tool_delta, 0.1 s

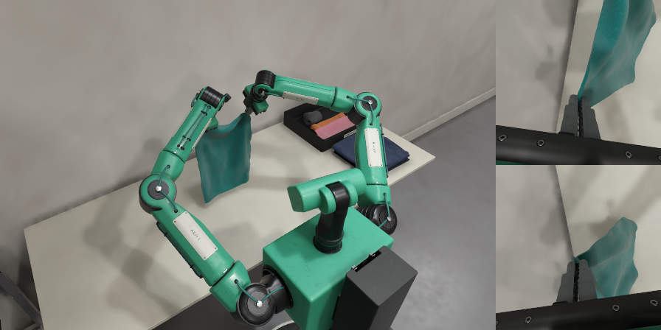R -21 767 1236, -31 84 45, 47 54 -69, 4. L -206 755 1111, -32 83 46, 48 56 -68, 3. Base. Camera 2039, -2 65 76, 100 3 0

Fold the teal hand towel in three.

R491476519502500501499 L488475518501500500502 B500500500
